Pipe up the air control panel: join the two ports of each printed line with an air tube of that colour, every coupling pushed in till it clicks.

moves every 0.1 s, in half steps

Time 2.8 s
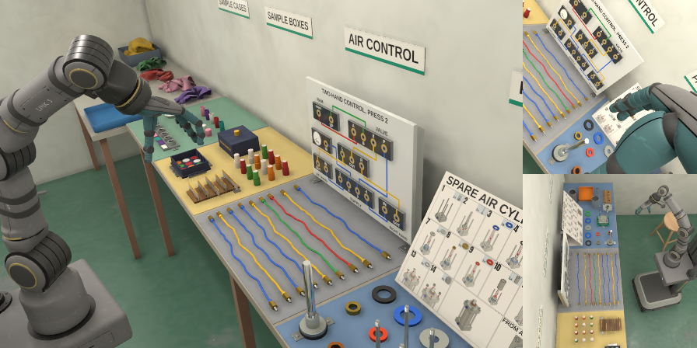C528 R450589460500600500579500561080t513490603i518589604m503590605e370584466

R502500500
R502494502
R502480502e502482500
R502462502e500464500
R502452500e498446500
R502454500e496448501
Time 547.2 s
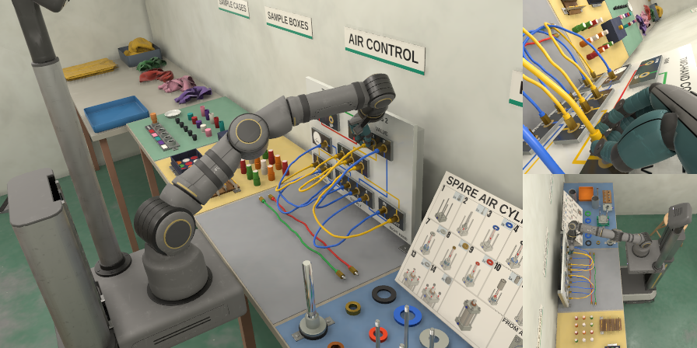C528 R551646560526595514452500588005t514533603i520551606m503551605e480611511

hold
hold
R506502499m500489495
R502502498t501521490i497482492m500493497
R501502496500502498500t499504498i498495497m500500499
Rt498491501i498504499m501505500
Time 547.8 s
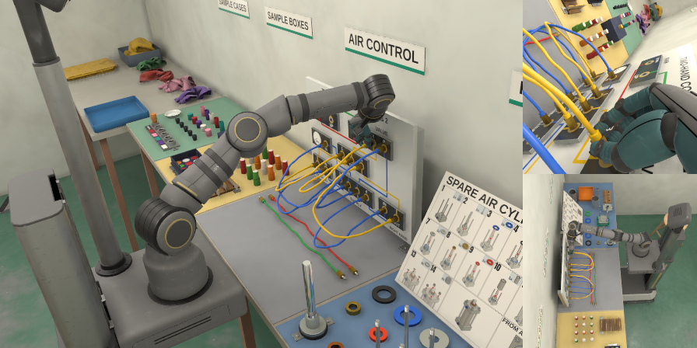C528 R551646560527595514452500588007t514532604i520552605m503551604e479610511

Rt498489501i497506500m501506501
R502500498502500498500t499488501i498505500m500506501
R500500498507500486500t499493501i498504500m500503501
R493500497515502472500t500498500i499501500m500501500
R487502495522502459500
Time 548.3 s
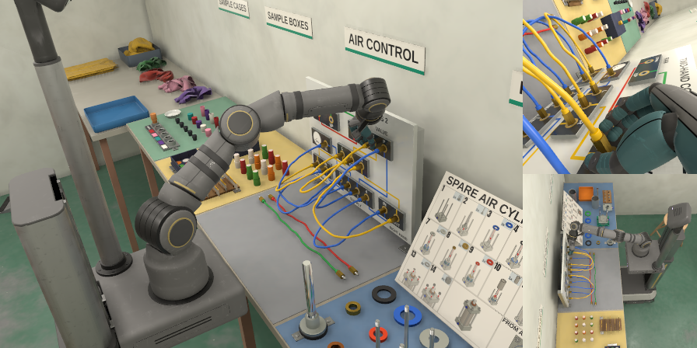C528 R551646560535592519453500588024t512521605i517558605m504557605e475606513

R482504494526502450500i500499500m500499500
R482506492527502445500
R484508491527502445500
R484510491527502445500e441450480
R486512491527502445500
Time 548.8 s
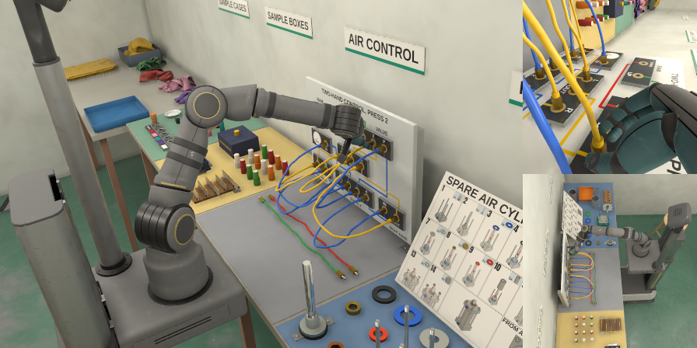C528 R549646559563570533454500589023t513522604i517557605m504557605e458591511

R486512491527502443500
R488512490527502443500
R488510492527500443500
R490510492527500443500
R492508493526500448500
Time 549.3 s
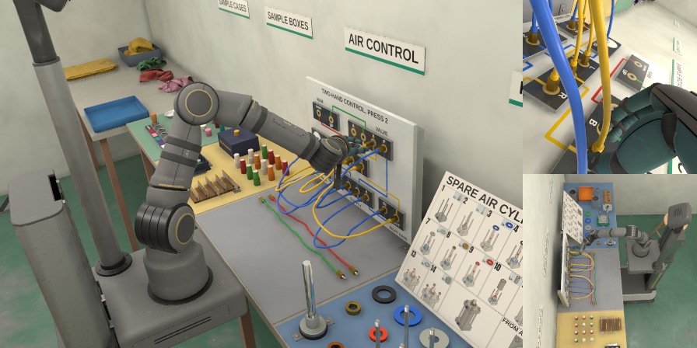C528 R546648558585529544454500589023t513522604i517557605m504556605e454588509

R495506495521502455500
R499502496514502470500
hold
R502500498
hold
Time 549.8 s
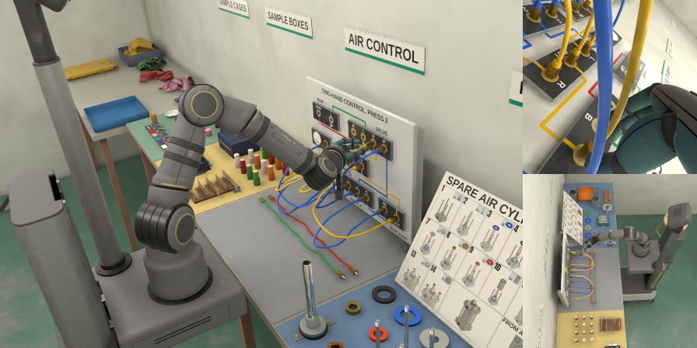C528 R546648558589511545455500589023t513522604i517557605m504556605e456590511

hold
hold
R502500500500498498500t500505500i500495500m500495500
R502502500
Rt500505500i500495500m500494500
Rt500505500i500495500m500494500
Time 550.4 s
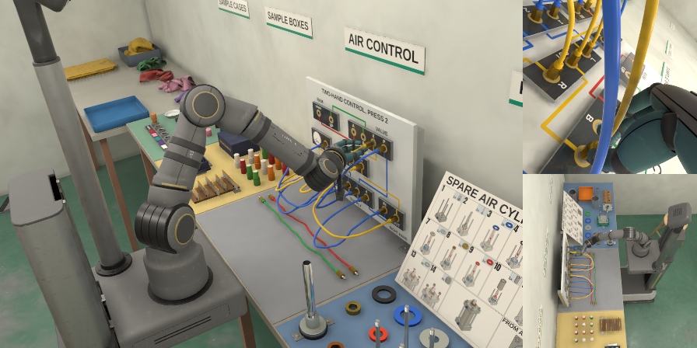C528 R546648558588510545454500589014t513526605i517553605m504552606e457590511

Rt500504500i500495500
Rt500504500
Rt501506498i500495498m500497498
R502498500t500502500i500499500m500500499
R506496501
R509496502t500505498i500497499m500499500
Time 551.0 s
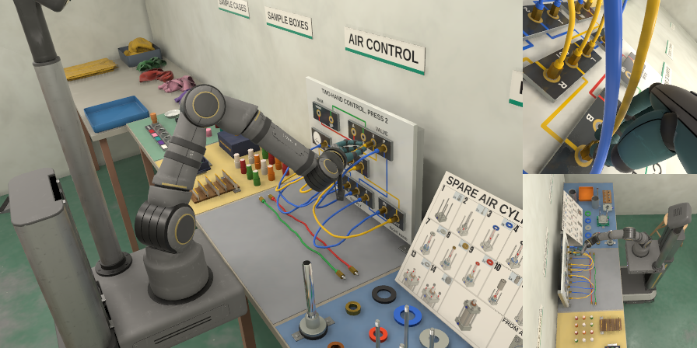C528 R546648558588510546454500589004t513531604i517547605m504547604e457590511

R513496505t501515494i500491496m500495498
R518498506i500490496
R520498508t500507498i500495499m500498500
R522498510t500504499i499497499m500500501
R524498509m500501501
